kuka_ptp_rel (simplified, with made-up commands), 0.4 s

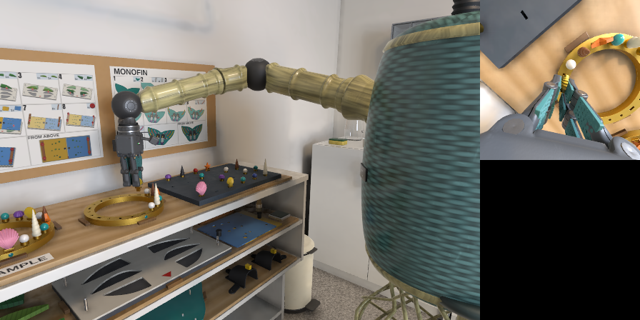R joints 107 36 65 87 105 77 -139, 845 -181 895, 0 0 -100, -11 99 0, 9. Torso joints 566. Base. Camera 332 661 1162, 19 -96 -21, -98 -20 0

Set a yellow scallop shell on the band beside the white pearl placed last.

PTP_REL {A1 -1.53, A2 0.01, A3 0.41, A4 -0.21, A5 -1.13, A6 -0.59, A7 0.15}
GRIP(0.0)
